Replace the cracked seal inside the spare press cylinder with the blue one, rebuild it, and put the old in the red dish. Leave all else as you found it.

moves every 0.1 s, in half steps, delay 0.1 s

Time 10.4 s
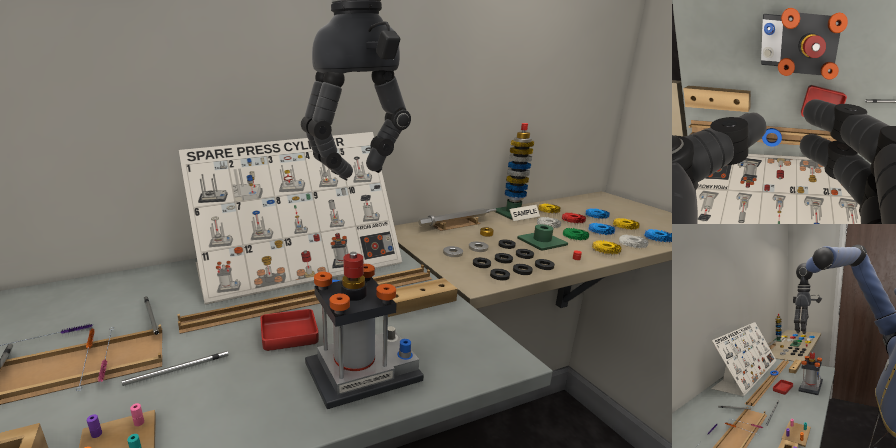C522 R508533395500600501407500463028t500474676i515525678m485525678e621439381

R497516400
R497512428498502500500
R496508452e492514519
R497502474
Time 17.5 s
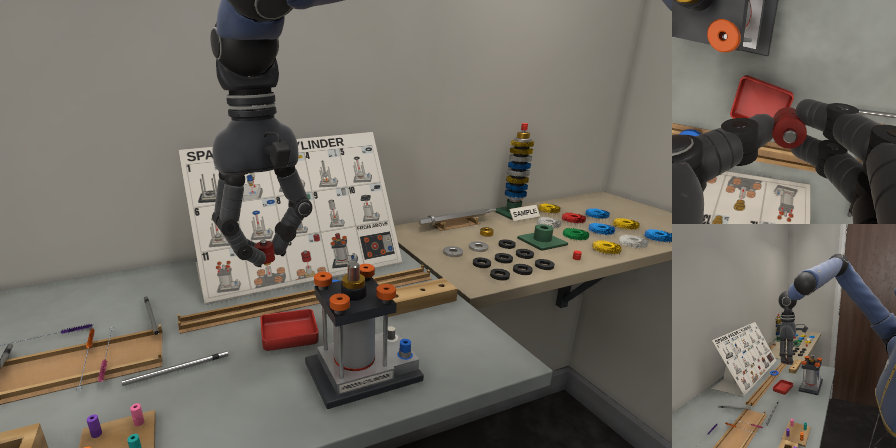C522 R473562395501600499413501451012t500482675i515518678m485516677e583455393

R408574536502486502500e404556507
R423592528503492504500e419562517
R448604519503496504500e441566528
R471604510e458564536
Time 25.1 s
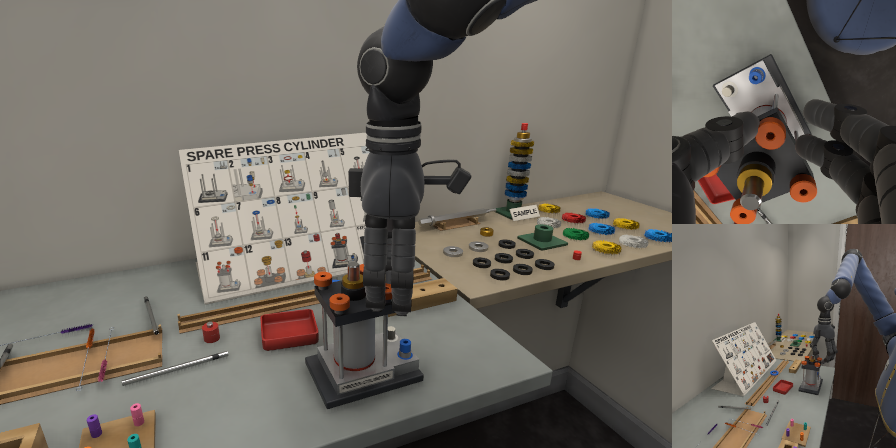C522 R516568374500600500483501402034t500467678i515525678m485521677e623444388

R491500509t500509498
R522500529t500510497
R548498530t500508498
R552496515t500502499e557504505
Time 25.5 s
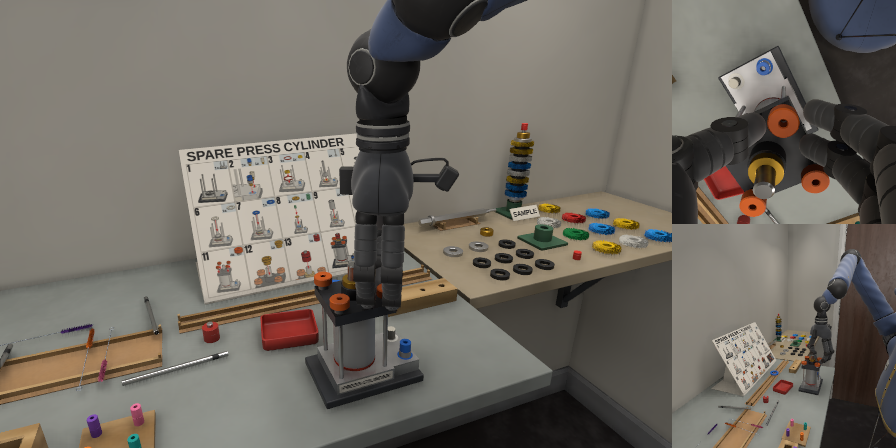C522 R516568378500600500483500401027t500475676i515525678m485524678e621444389

R511494494t500499501e512496496
R468494484t500497501m500493498e467496494
R462498487m500493498e463498497
Rm500497499
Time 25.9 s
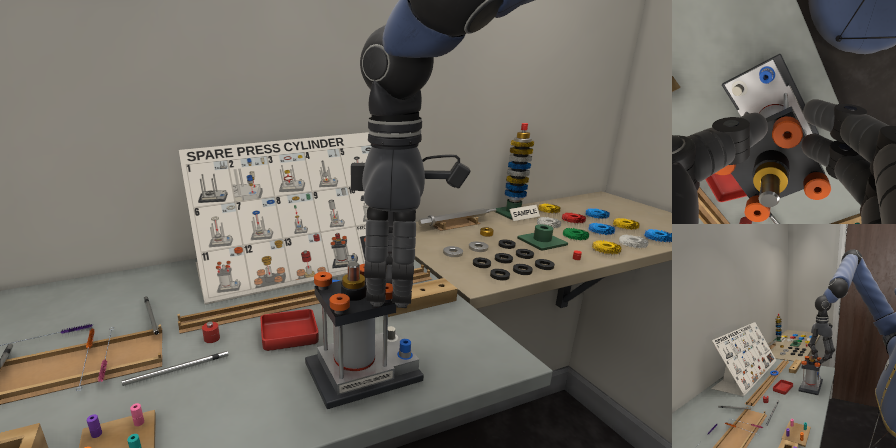C522 R516567377500600500483500401028t500475677i515525678m485525678e624444389

Rm500499500
Rm500501500
R497498496
hold
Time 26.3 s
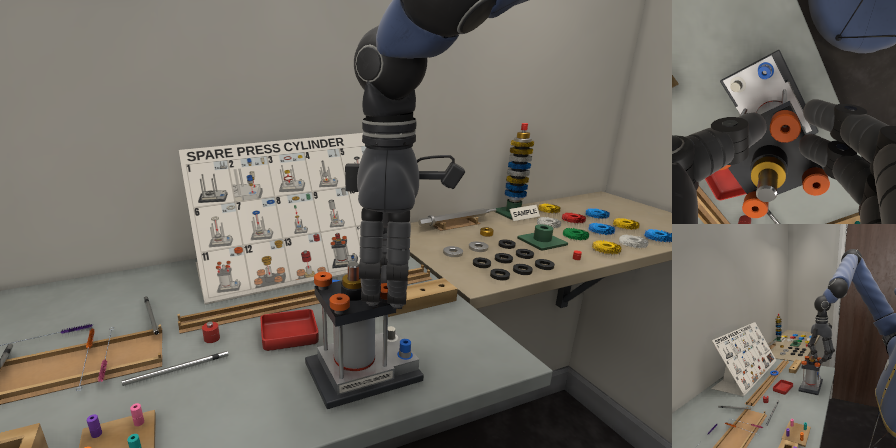C522 R516567377500600500483500401028t500474677i515525678m485524678e623444389

R496498497
hold
R497498496
hold
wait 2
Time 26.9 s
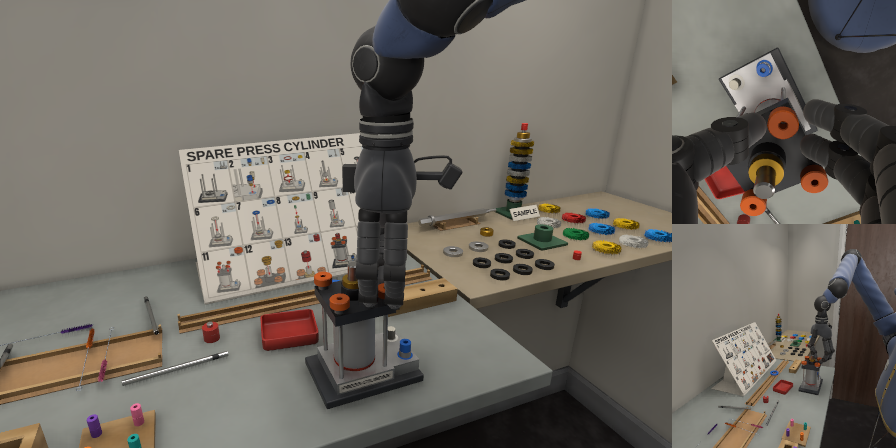C522 R515567376500600500483500401028t500474677i515525678m485525678e622444389

R532500514
R560502524
R542502494e539502503
R501502462m500491499e493494491
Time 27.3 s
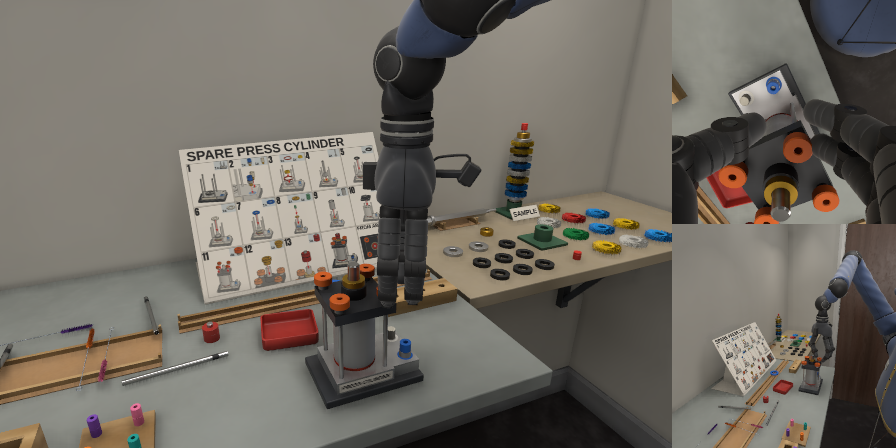C522 R523568379499600500483500401032t500474677i515525678m485533679e629445390

R459498461m500493499e455494492
R441498478m500498500e441498498
R448500491e452500500
R463500493t500507498
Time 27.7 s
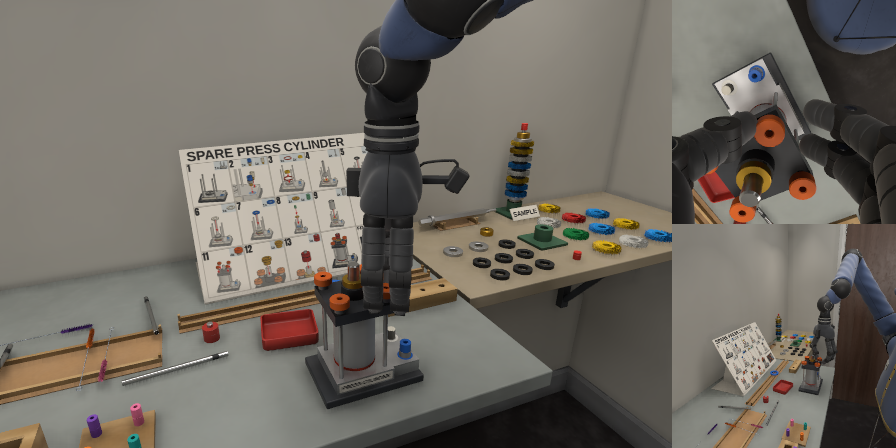C522 R515568373500600500483501402036t500466678i515525678m485524678e622444388

R493500509t500510498
R522498531t500510498
R549498532t500508498
R559498518t500502499e563504506
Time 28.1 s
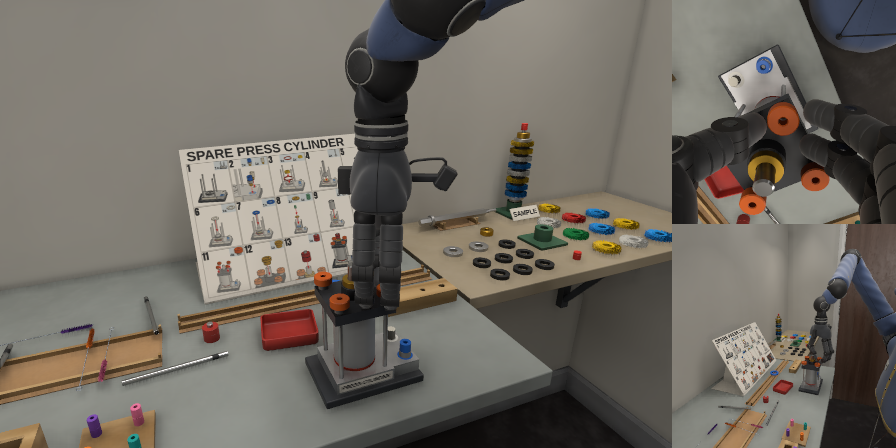C522 R516568378500600500483500401026t500475676i515525678m485524678e621444389

R544498510t500498501
R523498509t500497501m500492498
R502500484m500489498
R484500458m500487497
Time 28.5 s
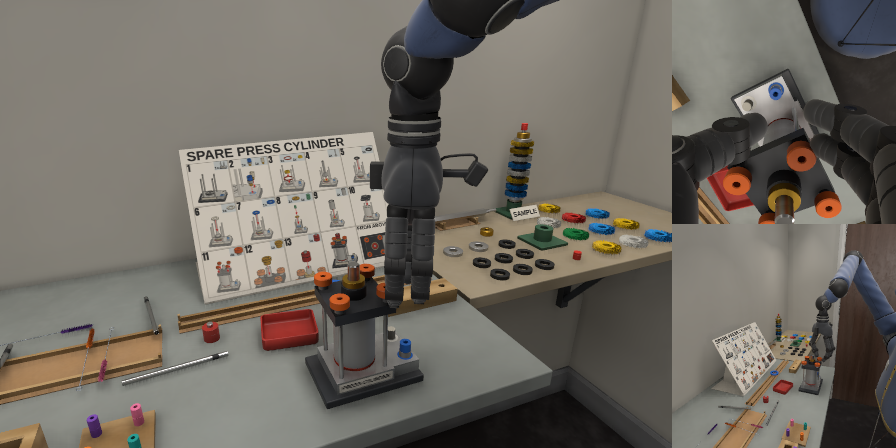C522 R523568379499600500483500401031t500475676i515525678m485533680e631445390

R460500459m500489497
R443498477m500498500e443494493
R448498489m500502501
R462498491m500504501
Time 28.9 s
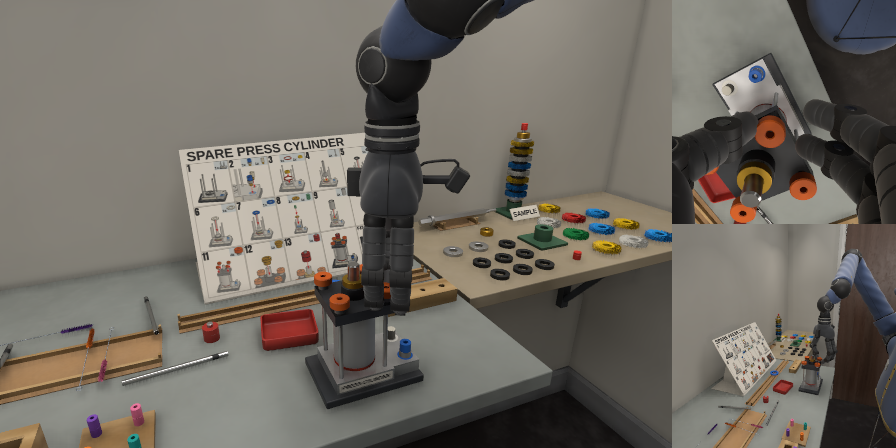C522 R515567374500600500483500402034t500466678i515525678m485521677e622444388

R493500511t500510498
R522498531t500511498
R549498532t500508498
R559498518t500502499e561504504
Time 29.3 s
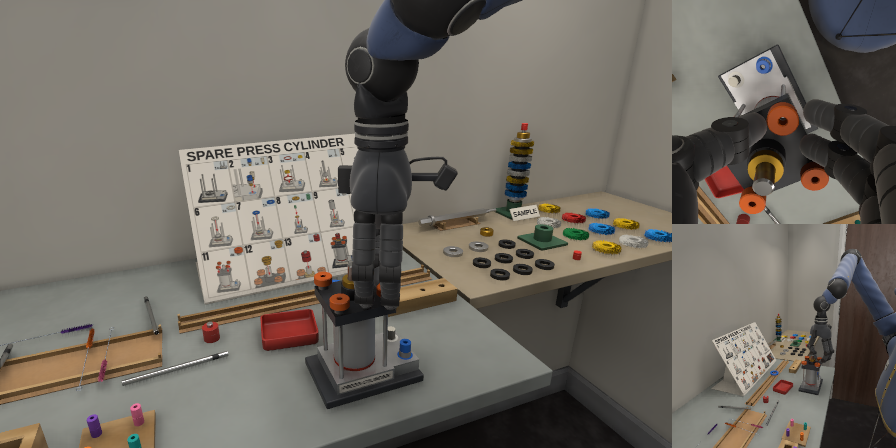C522 R516568377500600500483500401026t500476676i515525678m485524678e621444389

R544498510t500498500
R523498509t500497501m500492499
R502500484m500489498
R484500458m500487498
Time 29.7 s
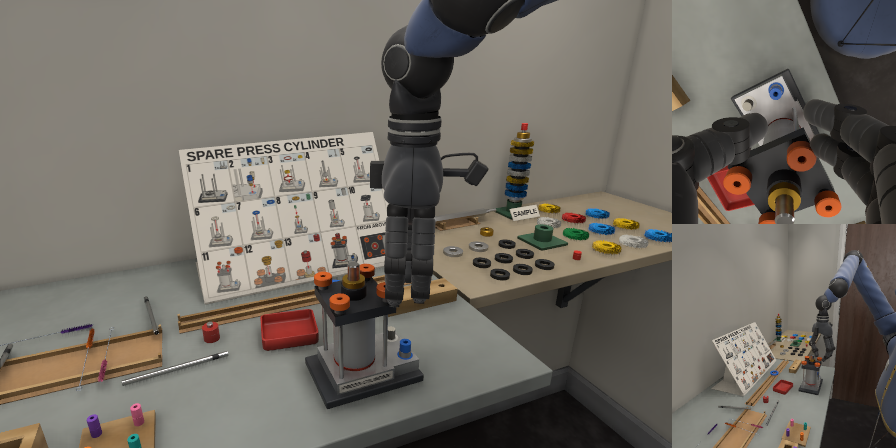C522 R523567379499600500483500401031t500475676i515525678m485533680e631445389

R461500461t500499500m500489498e455492492
R443498477m500498500e443494493
R448498489m500502500
R462498491t500506499m500504501
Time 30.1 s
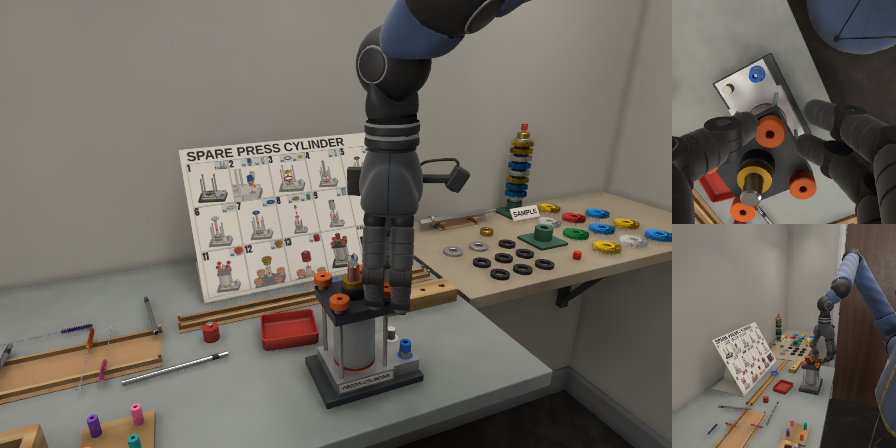C522 R515567373500600500483500401034t500466678i515525678m485521678e622443388

R495498505t500510498m500503500
R521494519t500511498
R522494517t500509498
Rt500507498
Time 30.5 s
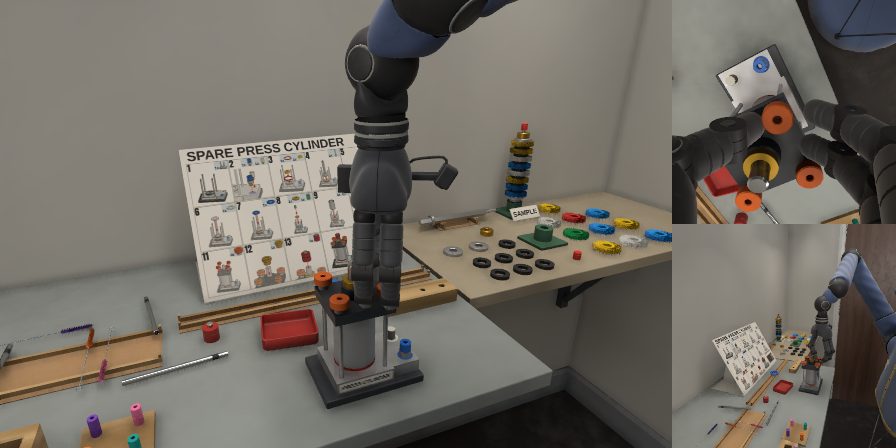C522 R515567376500600500483500401027t500474677i515525678m485524678e621444388

hold
Rt500502499
R504498499
R532500514t500501500e537502503
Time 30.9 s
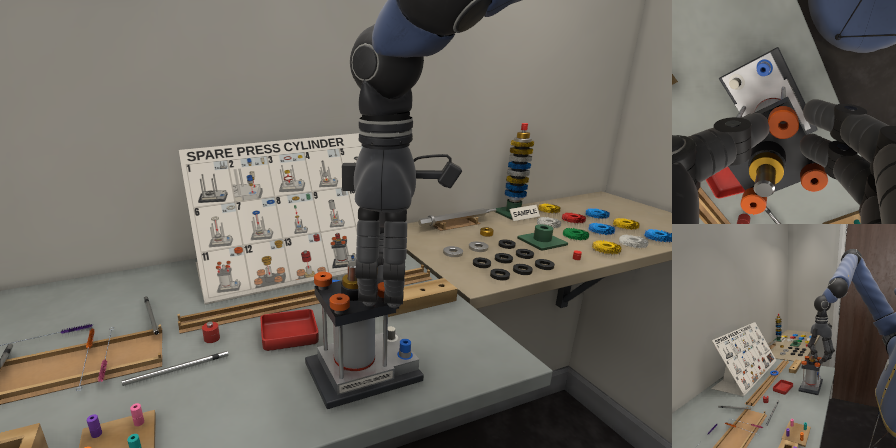C522 R515567376500600500483500401025t500477676i515525678m485525678e622444389

R555502523e559504504
R539502493t500497501e536502501
R503502461m500491499
R461500463t500497501m500493499
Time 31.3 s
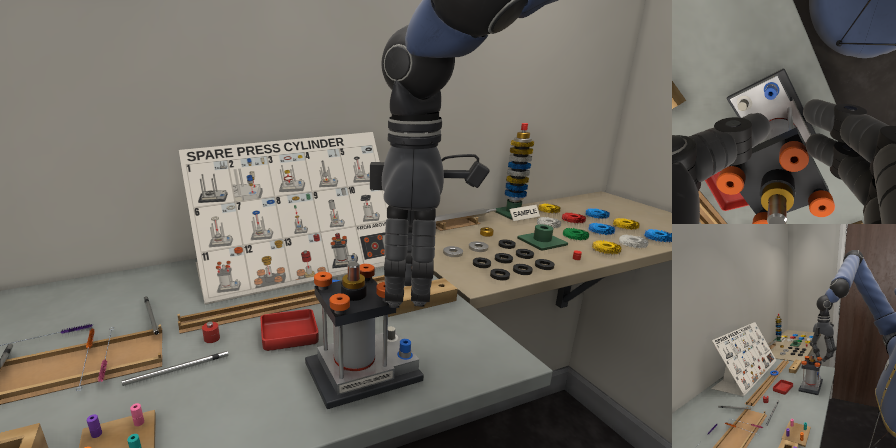C522 R523568377499600500483500401027t500476676i515525678m485528678e630444389

R439498480m500498500
R446498489t500499500
R462500491e469500498
R495500509t500510498
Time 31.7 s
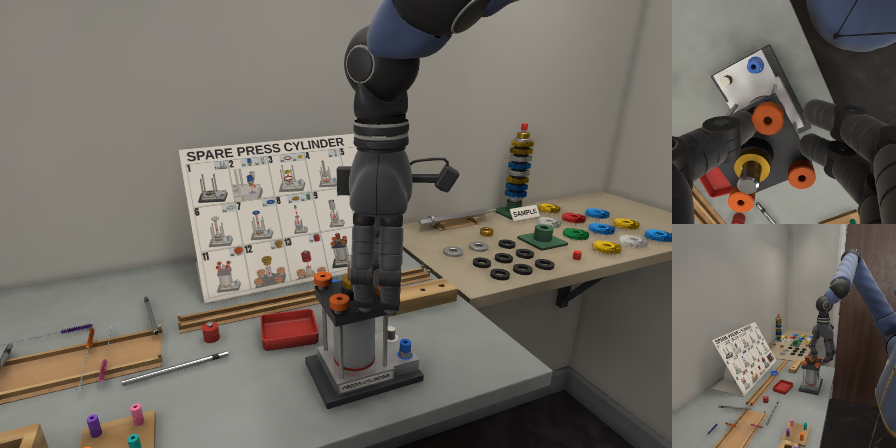C522 R513567373500600500483500401035t500467678i515525678m485524678e620443388

R518498530t500510498
R521494521t500508498
R510492501t500502499
R501494492t500498500
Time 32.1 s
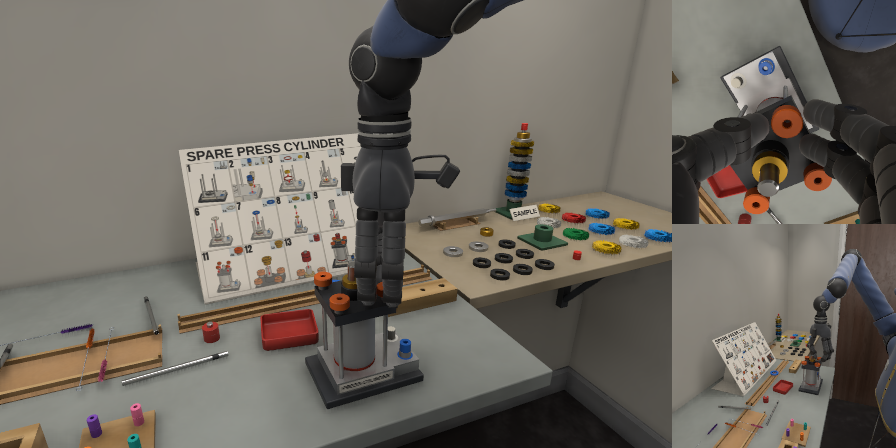C522 R515567377500600500483500401025t500477676i515525678m485524678e622444388

Rt500497501
Rt500498501
hold
hold
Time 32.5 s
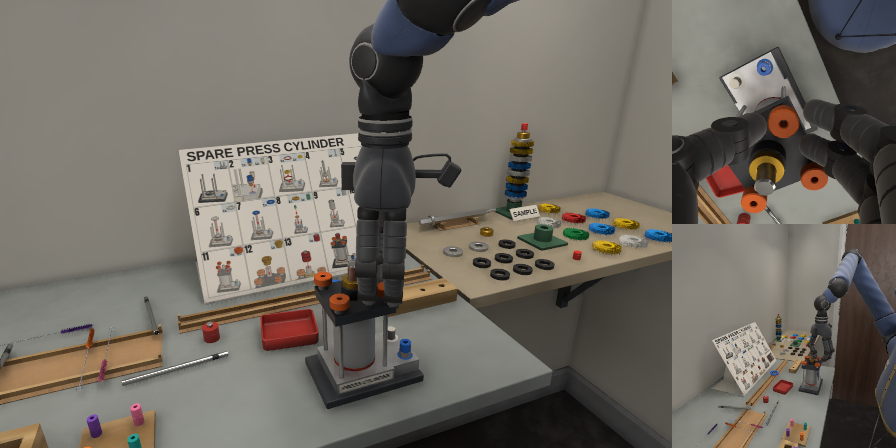C522 R515567376500600500483500401028t500474677i515525678m485524678e622444388

R499498496
R501498496
R504498497
hold
hold
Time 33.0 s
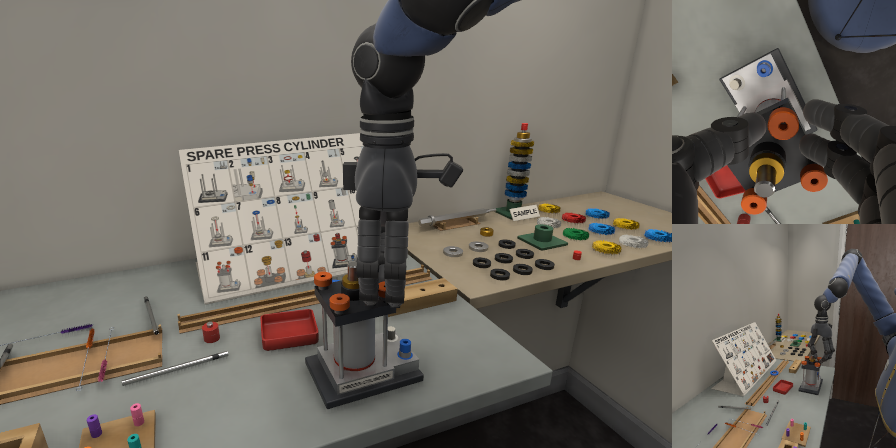C522 R516567376500600500483500401028t500474677i515525678m485524678e623444388

hold
R499498496500528500500t500502500i500499500m500499500
R500500498500558500500t500508498i500495499m500495499e502510514
R500502500500568500500t500503499i500498499m500498499
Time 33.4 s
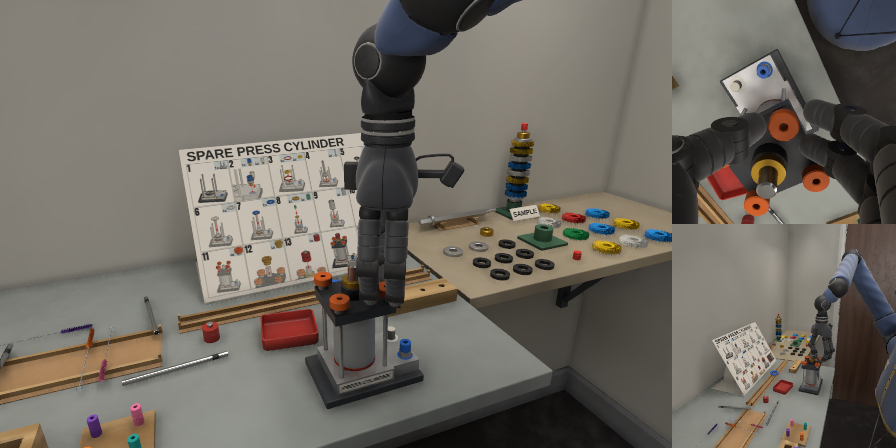C522 R516567376500600500475500403027t500474677i515524678m485524678e623444389

R500500498502564500500t500507497i500494498m500494498
R502500498500544500500t500511496i500492498m500492498
R502500498500518500500t500515495i500490497m500489497
Ri500492497m500492497
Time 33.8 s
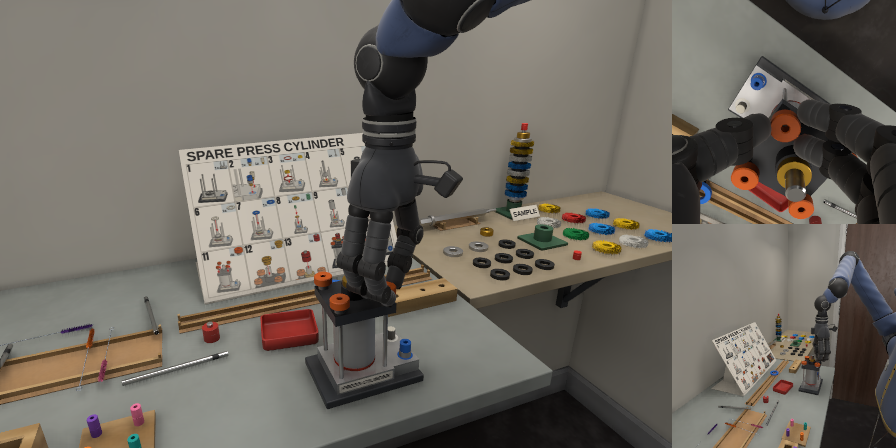C522 R516567377500600500436500423016t500479675i515519676m485518676e623447392

R497496496500488500500t500514495i500489497m500492498e499494494
R497496496500454500500
R497496496500420500500e497486480
R496496497500406500500t500515494i500489496m500491497
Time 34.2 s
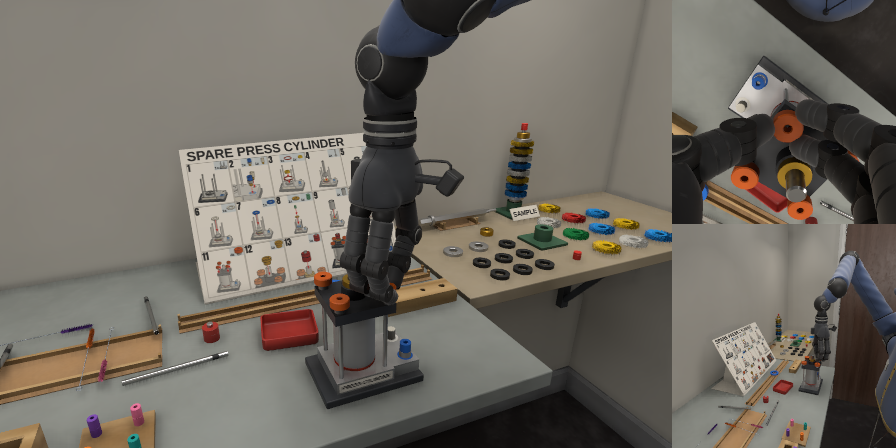C522 R516567377500600500446500416013t500481675i515518677m485515676e623446391

R496494497502402500500i500488496e499484476
R496494497500402500500
R496492497500404500500e501484474
R497492496500432500500
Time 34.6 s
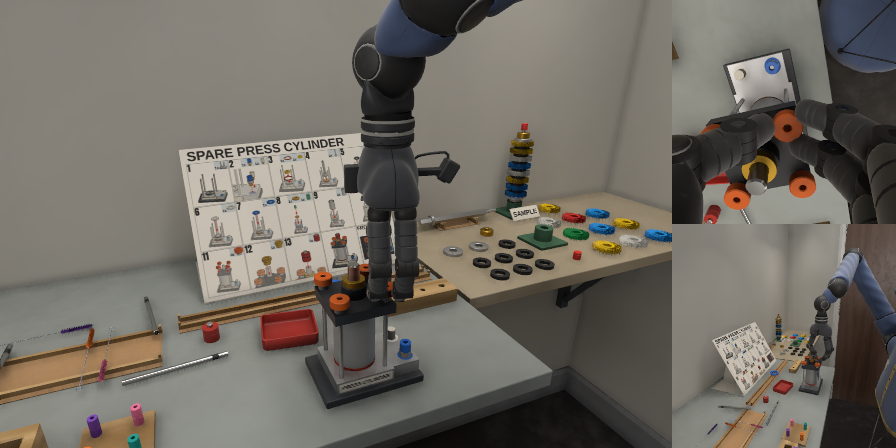C522 R516567377500600500515500401012t500481675i515518677m485515677e623442386

R497494496502472500500
R498494498
R498494498500500502500
hold
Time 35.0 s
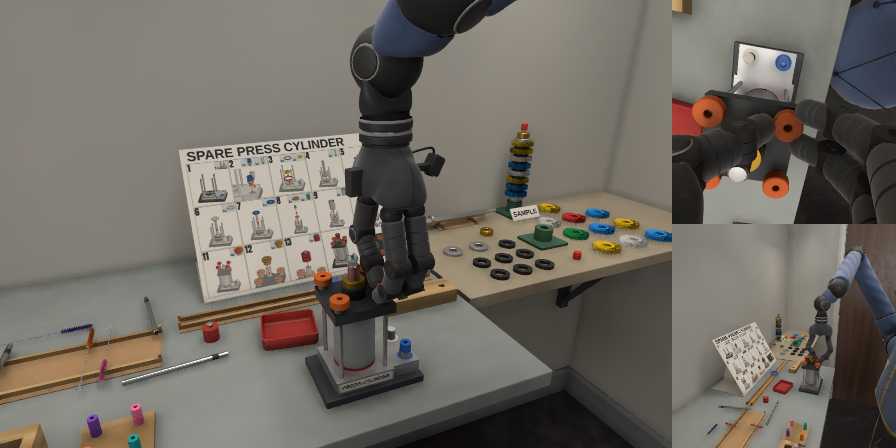C522 R515567377500600500545500410012t500482676i515518677m485515677e622440383

Rt500514495
R498496498500504500500t500506498i500495498m500496498
R500498498500508500500t500499500i500501500m500501500
R499500496500534500500t500498500i500502500m500502500
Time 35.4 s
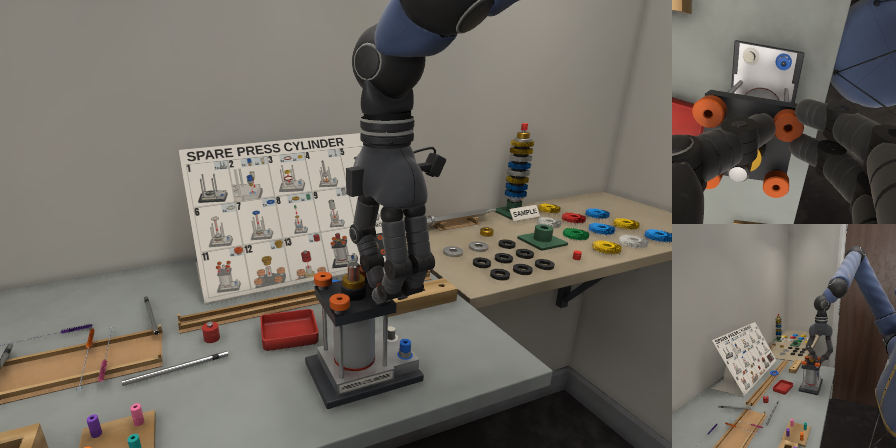C522 R515567377500600500544500410013t500482676i515518678m485516677e623441384

R501500494500568500500t500498500i500502500m500502500e498510516
R501500496500588498500
R501498496502594498500t500500499e501516524
R499498496502596500500e501518524
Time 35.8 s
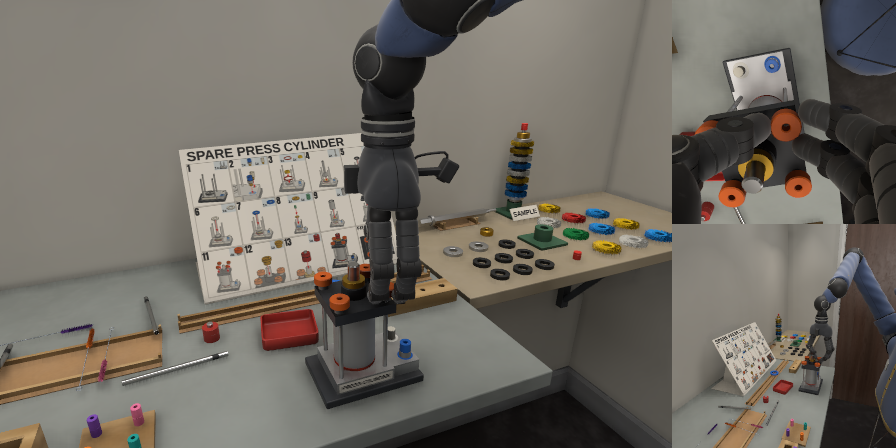C522 R516567377500600500502500400019t500478676i515521678m485518677e623443387

R501498496500596500500e503518524
R502498498500576500500t500499501i500496501m500497501
R502500500500540500500t500499501
Ri500495500
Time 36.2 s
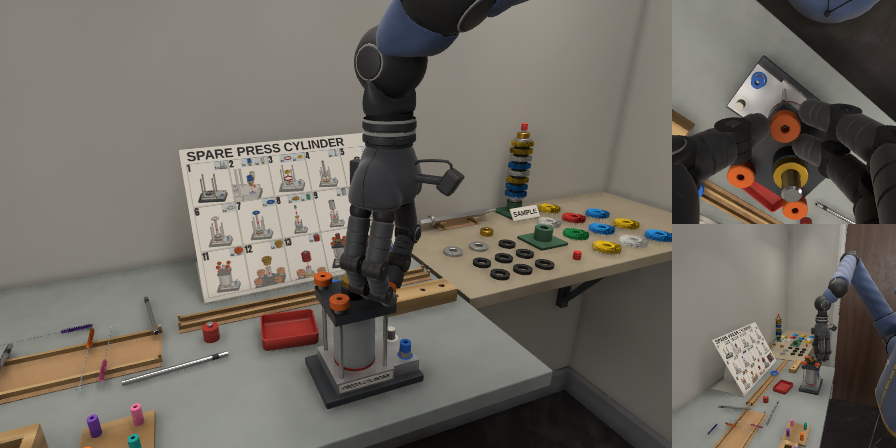C522 R516567377500600500439500421020t500477676i515521678m485518678e623446391

R500498498500498500500t500503499i500498499m500499499
R498498498500474500500t500509497i500495497m500495497
R498496498500436500500t500514495i500491496m500491496e498488484
R496494499500412500500t500516494i500488495m500488496
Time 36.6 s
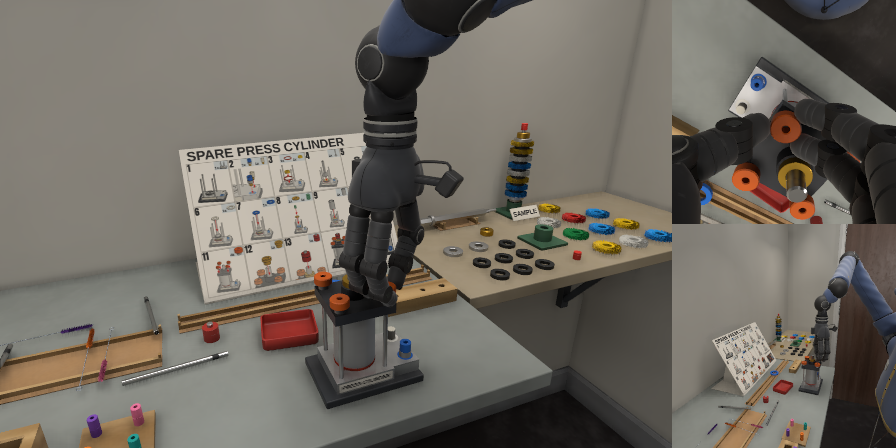C522 R516567377500600500441500419015t500479676i515518678m485516677e623446392

R496494499500404500500i500488495e499482474
R496492499500404500500t500515494i500487495
R496492497502404500500m500488495e499484474
R496492497500416500500e501484476
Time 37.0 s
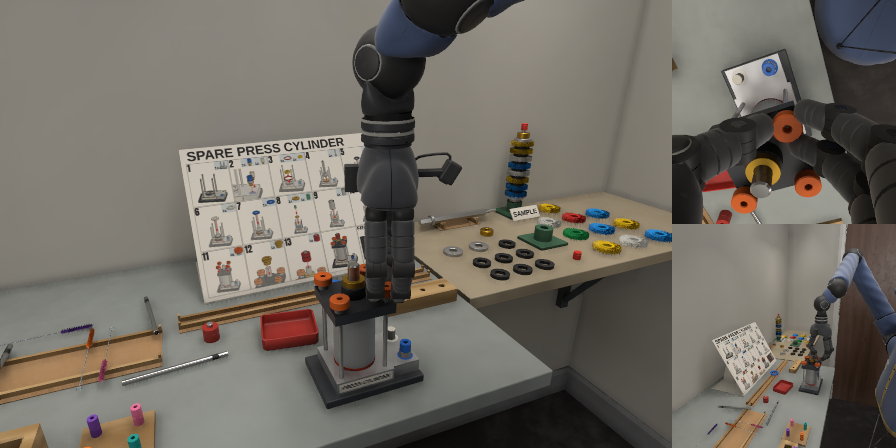C522 R516567377500600500507500400013t500481676i515517678m485515677e623443387

R498492498500452500500e502490486
R498492498
hold
hold
